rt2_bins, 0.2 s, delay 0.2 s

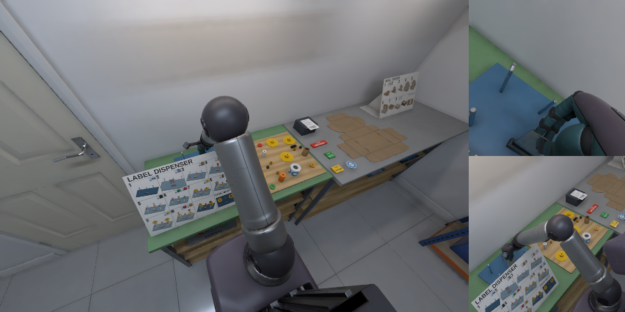R 630 65 103, -6 6 -100, 100 7 -5, 0, tips 15 40 124, 24 53 126, 7 53 125, -10 43 56, -22 42 51. Base. Camera 16 125 763, 62 -25 -75, -37 -93 0

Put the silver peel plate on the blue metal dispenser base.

0 128 129 126 122 129 128 255 128 128 128 128 128 128 128 128 128 128 128 128 128 128 128 128 128 128
